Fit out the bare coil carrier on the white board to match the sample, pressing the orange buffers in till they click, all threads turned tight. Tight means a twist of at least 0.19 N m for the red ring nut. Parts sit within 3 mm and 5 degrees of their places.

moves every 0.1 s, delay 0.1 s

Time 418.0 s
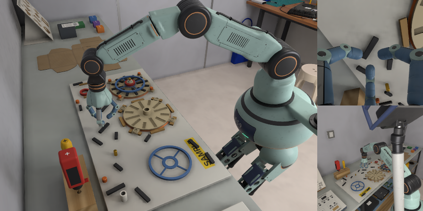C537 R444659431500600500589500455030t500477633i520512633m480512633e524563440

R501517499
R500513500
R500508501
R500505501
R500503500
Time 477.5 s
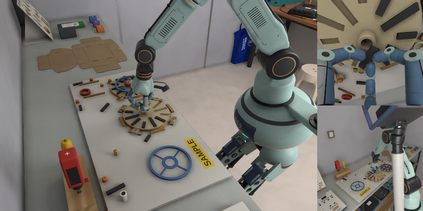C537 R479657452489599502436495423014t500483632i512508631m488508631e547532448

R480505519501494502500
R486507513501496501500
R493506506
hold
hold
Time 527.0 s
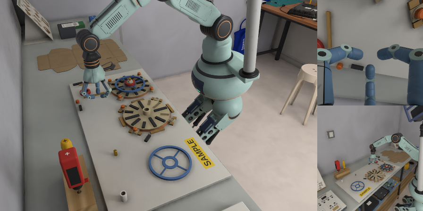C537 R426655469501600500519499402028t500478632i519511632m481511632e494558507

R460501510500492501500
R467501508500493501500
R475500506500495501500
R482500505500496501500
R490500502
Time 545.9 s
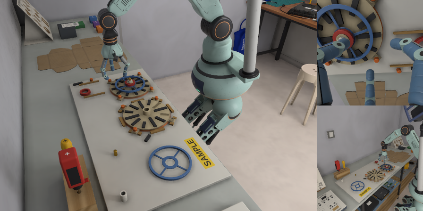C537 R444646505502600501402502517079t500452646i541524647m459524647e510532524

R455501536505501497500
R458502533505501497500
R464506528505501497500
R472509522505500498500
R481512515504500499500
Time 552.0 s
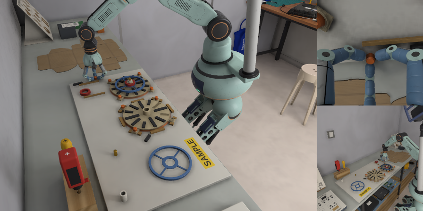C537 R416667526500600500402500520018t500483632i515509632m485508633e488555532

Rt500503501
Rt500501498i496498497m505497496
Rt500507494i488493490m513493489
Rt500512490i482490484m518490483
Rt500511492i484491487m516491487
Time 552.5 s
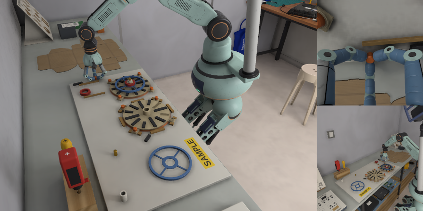C537 R416667526500600500402500520011t500486631i512507632m489506632e488555532

Rm516491487
Ri484491487
hold
R500495500
R501487499
R505478495
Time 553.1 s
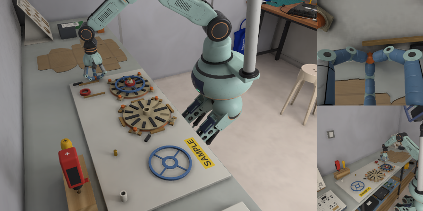C537 R416666526500600500402500520011t500486631i512507631m489506631e488555532

R512473489
R522473481
R533476472
R540483465
R543492462
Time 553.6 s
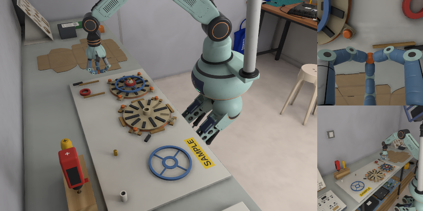C537 R426653518499600500402499520011t500486631i512507631m489506631e498543529

R545498460
R545500460
R545500460499500499500
R546500460
R545499461
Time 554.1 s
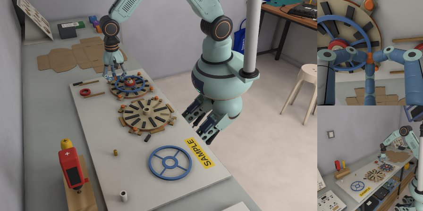C537 R450651496499600500402499520011t500486631i512507631m489506631e511532521

R545499460i485491488m515492488
R545500460
R545500459
R546500460
R545500461
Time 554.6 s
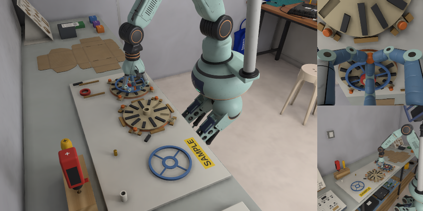C537 R474651474499600500402499520011t500486631i512507631m489506631e522527513

R546500460
R545501459
R543503461
R540506464
R534510470
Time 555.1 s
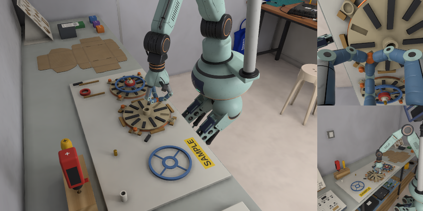C537 R498652453499600500402499520011t500486631i512507631m489506631e530527504

R528513476
R519515483
R511516490
R506513495
R502506498
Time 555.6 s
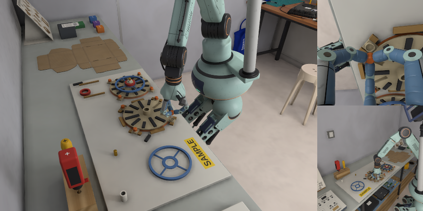C537 R511659441499600500402499520011t500486631i512507631m489506631e532531495

hold
hold
R498506501
R497511502500500501500
R498510501
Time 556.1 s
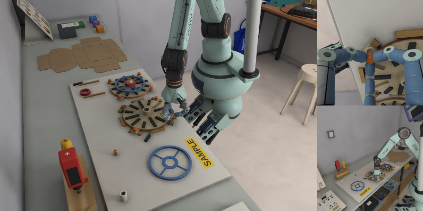C537 R511661440500600500402500520011t500486631i512507631m489506631e532533493

R500507501
R500506500
R500506500
R500506500
R500508500
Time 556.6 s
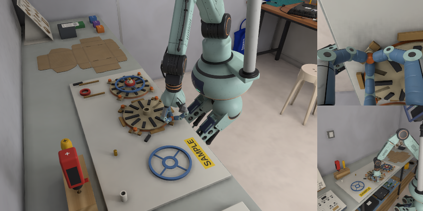C537 R511665441499600500402499520011t500486631i512507631m489506631e531534491

R500510500t500511493i484490487m516491488
R500511500t500512493i483490486m518490486
Rt500514491i481489484m520489483
Rt500515491i479488483m521488482
R500505500t500515490i479488482m522488481
R500501500t500512493i483490487m517490487
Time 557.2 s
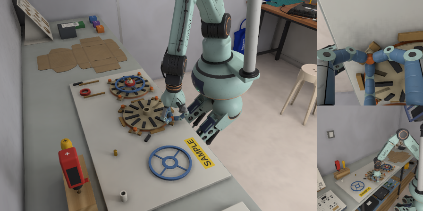C537 R511666441499600499402499520011t500486630i512507630m489506630e530535491

R500501500t500504497i493496496m507496496
R500501500t500499500i501500500m499500500
Rt500497500i503502500m497502500
Rt500497500
hold
R500500500
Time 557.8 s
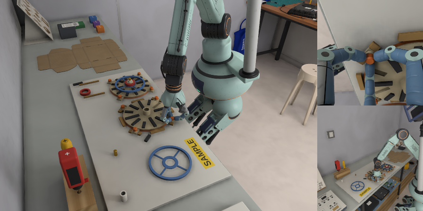C537 R511666441499600500402499520016t500483630i514508631m487507631e531535491

hold
R500499500t500499500i502501500m498501500
R500496500t500497501i503502501m496503501
R500493500m496503501
R500494500t500497502m496502502
Ri502501501m498501501
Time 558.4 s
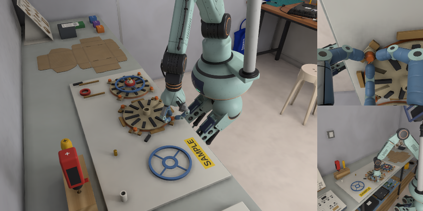C537 R511664441499600500402499520024t500480631i518510631m483510632e531534492

hold
Rm499501500
R500499500
R500491500
R499481501t500494500i505503500m495503500
R494473505t500488504i515509509m485509509
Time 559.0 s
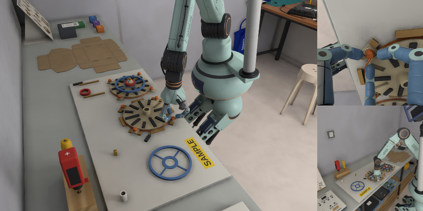C537 R511661441499600500402499519028t500478632i519511632m481511632e532533493

R487469511501500499500t500481511i521513514m479512514
R474471522502500498500t500480513
R463476531i510506506m490506506
R456485536502500499500i504502502
R453493539502500499500
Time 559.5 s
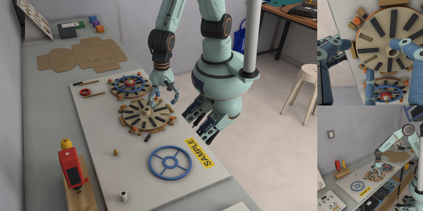C537 R498647452501600501402500519077t500454646i540524646m460523646e532526505

R452499540502500499500
R453500539502500499500t500498500
R452501540503500499500
R452501540503500499500t500499500
R452501540502500499500
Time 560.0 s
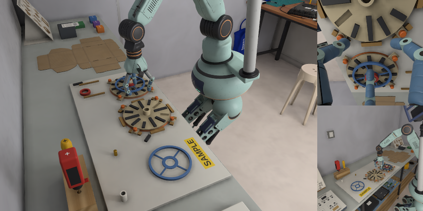C537 R473646474504600504402503520080t500452647i542524647m459524646e523527513

R452500540502500499500
R452500540503500499500
R453501539
R452501539502500500500
R452500539502500499500
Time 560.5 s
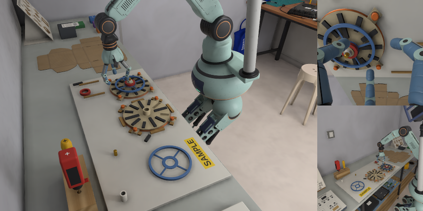C537 R447646496507600507402505520080t500452646i542524647m459524646e511533518

R453500539502500499500
R454501539502500499500
R456501537503500499500
R459502534
R465506529502500500500
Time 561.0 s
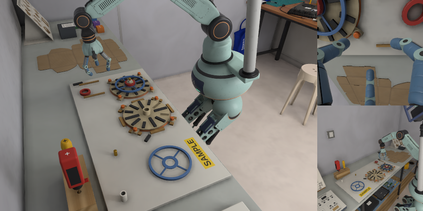C537 R423646517510599511402508520080t500452646i542524647m459524646e496546525

R472509524502500499500
R481512515
R489513509
R495508504501500501500
R499503501
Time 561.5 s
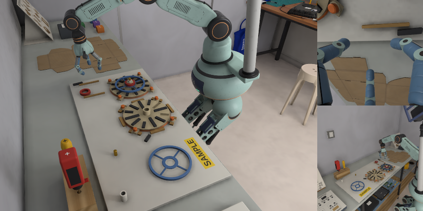C537 R412651527512599512403509520080t500452646i542524647m459524646e486560529

hold
hold
R500508500
R500515500
R500519500
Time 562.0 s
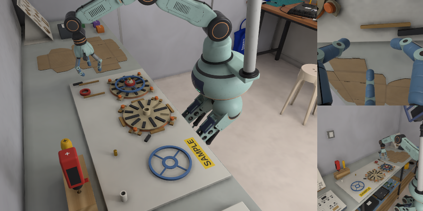C537 R412655527511599513402508520080t500452646i542524647m459524646e485562529

R500518500
R500514500
R500510500
R500508500
R500506500
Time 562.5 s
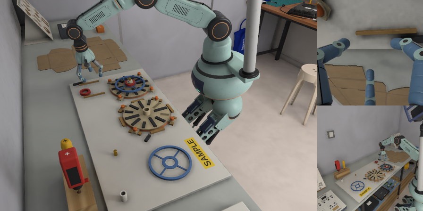C537 R412661527511599513402508520080t500452646i542524647m459524646e484564529

R498502499
R496500498
R492500496
R490500494
R494499496
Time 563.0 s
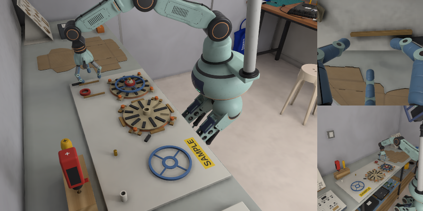C537 R409662525511599513402508520079t500452646i541524647m459524646e483567528

R500497500
R501493501
R500488501t500505499i496498499m504498499
R500484500t500508499i489494498m510494498
R501482500t500504499i496498499m503498499
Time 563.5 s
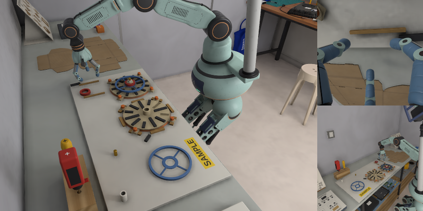C537 R409657525511599513402508520071t500456646i538522646m462522646e483567528

R501488500
hold
hold
R495500497499507500500t500504496i496498493m505497493
R490499493498515502500t500509492i490494487m510494487
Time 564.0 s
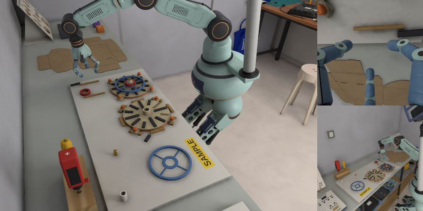C537 R409654525511599513403508521069t500457645i537521645m463521645e484565528

R487500491497523503500t500512488m510494488
R485500489497528504500t500511491i491495493m509495493
R482500487497530505500i492495498m508496498
R481500486497529506500i495497500m505497500
R483501487498530506500t500503499i496498500m504498500
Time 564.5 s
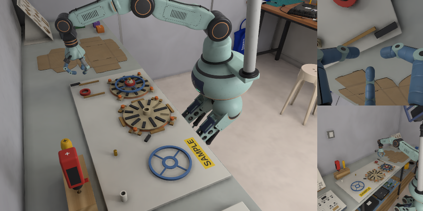C537 R400654519508600503423504564037t500472633i523513633m478513633e480574528

R486500489499529506500t500502501i499500500m500499500
R488500491499522504500t500502499i492495496m508495496
R491500493499514503500t500503500i499499500m501499500
R495501496500507502500t500506497i493496496m507496497
R498499499t500502500i503502502m497502502
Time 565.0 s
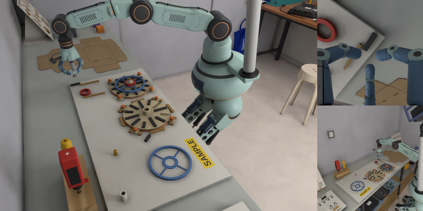C537 R393654514500600500455500589027t500476632i517510631m483510631e478580527

Ri503502501
hold
R500502500
R499508500
R499515500
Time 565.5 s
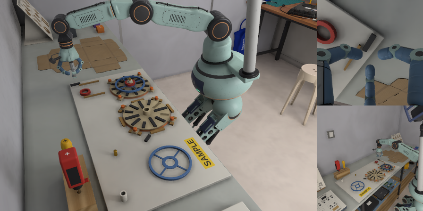C537 R393655514500600500455500589030t500477632i520512632m480511633e478581527

R499519500
R499521500
R499520500
R499517500
R500512500
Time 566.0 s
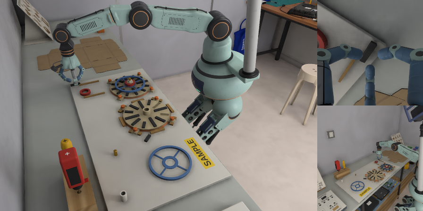C537 R392665514500600500455500589030t500477632i520512632m480511633e477586527

R501509500
R500505500
hold
R500501500
R500501500t500506500i496498500m504498500
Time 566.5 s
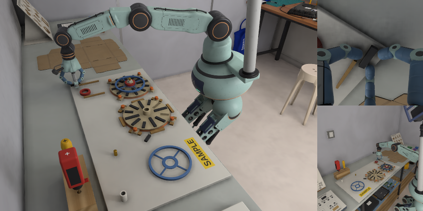C537 R393668514500600500455500589030t500477632i520512632m480511632e477588527

hold
Ri496498500m504498500
Rt500503500i496497500m504498500
Rt500503500i496497500m504498500
Rt500498500m504497500
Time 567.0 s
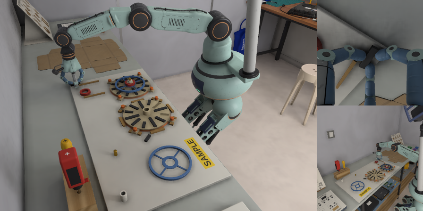C537 R393668514500600500455500589019t500483633i515509633m484509633e477588527

Rt500500498i498499498m502499498
Rt500501498i498498497m502498497
Rt500504498i498498498m502498498
Rt500503499i498498499
hold
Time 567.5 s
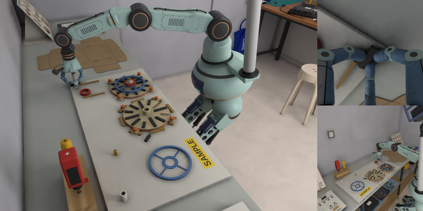C537 R393669514500600500455500589016t500483632i513508631m487508631e477588527

hold
R501491499500498499500m502499499
R505481498501497499500
R515477493501496500500
R528478487501494499500
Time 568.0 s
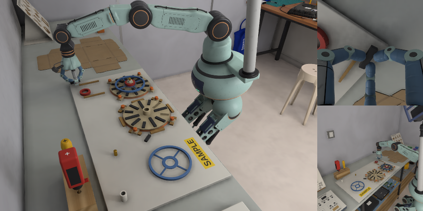C537 R394664513501600501452499588015t500483632i513508632m487508631e477585526

R541483481502493499500
R549490477502494499500
R555495475502494498500
R556498474502494498500
R558499473502494498500
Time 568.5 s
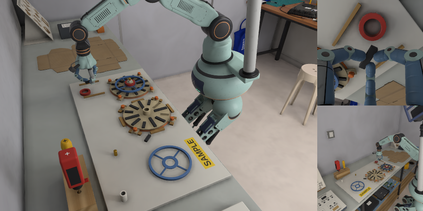C537 R419657501502600504442498581015t500483632i513508632m488508631e490556520

R557500474502494498500
R557500474502493498500
R557500474501494499500
R557500473501494499500
R557500473502494498500t500503499i498499499m501497499
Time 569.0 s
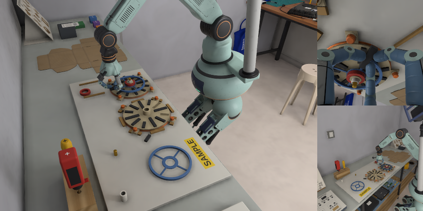C537 R450657487502600507433496574015t500483632i513508632m488508631e506540514

R556500474502494498500
R556500474502494498500
R554500475502494499500
R550500477502493499500
R542500481501493498500
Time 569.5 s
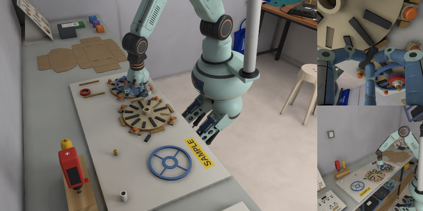C537 R479657473502599512424494565015t500483632i512508631m487508632e519532508

R535502484501494498500
R525504488501496499500
R516506491501497499500
R508505495
hold
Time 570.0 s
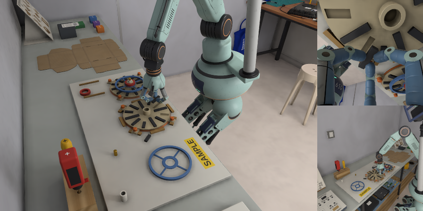C537 R494659466502599514418493558015t500483632i512508631m487508632e525530503

hold
R500500501i499497499
R500501501
R500506500499498500500
R500511500499497500500
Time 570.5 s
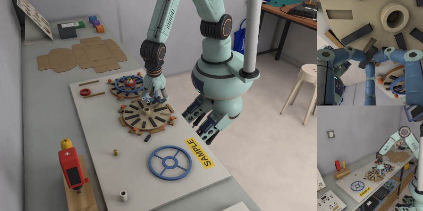C537 R494660466502599514418494557015t500483632i512508631m487508632e525531503

R500511501500497500500
R500508500
R500506500
R500505500
R499503499
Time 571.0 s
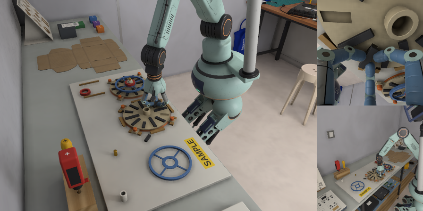C537 R494664466502599514416494555015t500483632i512508632m487508632e523533500

R499502498i500498500m501499500
Rt500501500i500499500
Rt500499500i501500500m499501500
Rt500496500i503501500m497502500
Ri503502500
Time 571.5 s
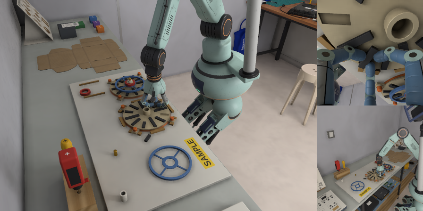C537 R494665465502599513416494555016t500483632i512509632m487508632e523534500

Ri503501500
hold
hold
R501500500t500497501i502501500m498501500
R501497500t500496501
R500494500t500496501
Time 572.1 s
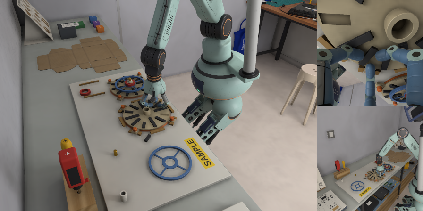C537 R494665465502599513416494555024t500479632i516510632m483510632e523534500

Rt500499500i502501500m499500500
R500498500m498500500
Rt500501500
hold
R500499500i501500500
R500492500i501500500
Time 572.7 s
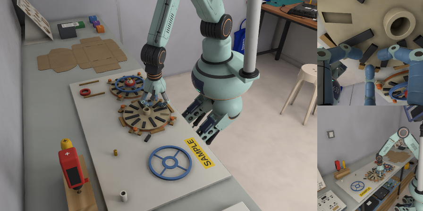C537 R494663465502599513416494555028t500477632i518511632m481511632e523533501

R500484498t500494500i506503501m495503500
R498478490498500501500t500489504i516509510m484509510
R497477481496500501500t500482512i518510513m482511513
R494480467495499500500t500481513i515509511m485509511
R492486456494499500500i510506506m490506506
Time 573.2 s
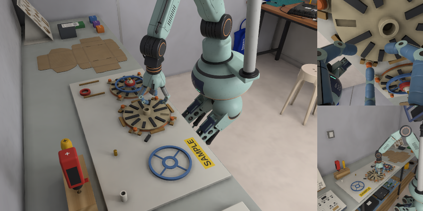C537 R493654459501600510416495555061t500463641i534520643m466520643e527529503

R490493448493499500500
R491498446493499500500
R490499445493499501500
R490500447493499501500t500498500
R491500450492499500500
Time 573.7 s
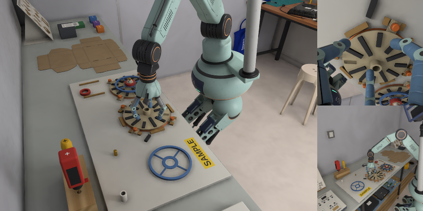C537 R487651428500600497415502553079t500453646i541524646m459524647e524539491

R492501456492499500500t500499500
R493501462492499501500
R494501469492499501500
R496501477494500500500
R497501483496500500500
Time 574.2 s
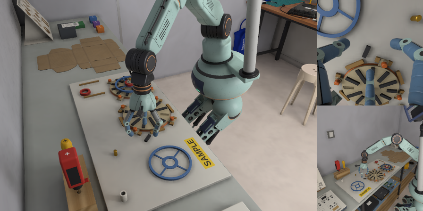C537 R483651409500599485415507551079t500452647i541524646m459524647e522546484

R498502491
R499501497
hold
hold
R500508500
R499515500
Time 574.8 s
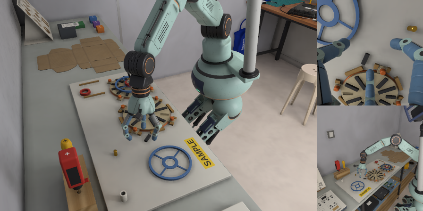C537 R483652406500599483415509551079t500452647i541524646m459524647e521549482

R499519500
R499518500
R500515500
R500511500
R500507500
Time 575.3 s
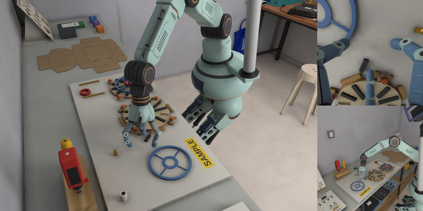C537 R483660406500599483414509551079t500452647i541524646m459524647e520553480

R500504500
R502502499
R504501498
R506501497
R507500497
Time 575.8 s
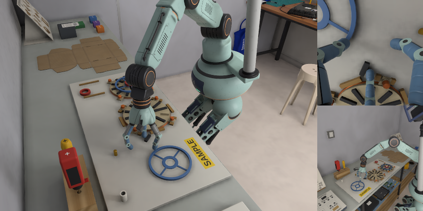C537 R483662405500599483415509551079t500452647i541524646m459524647e520554479

R507500496
R507500496
R503499498
R499496500
R498492501
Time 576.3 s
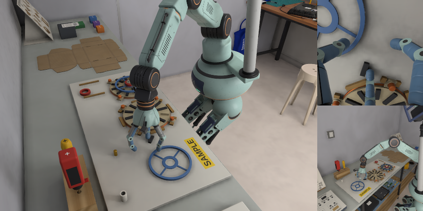C537 R486662404500599483414509551079t500452647i541524646m459524647e521553478

R500489501t500505499i496497499m504498499
R500484500t500504500i496497500m505497500
R500482500t500504499i497498499m504498499
R500488500
hold
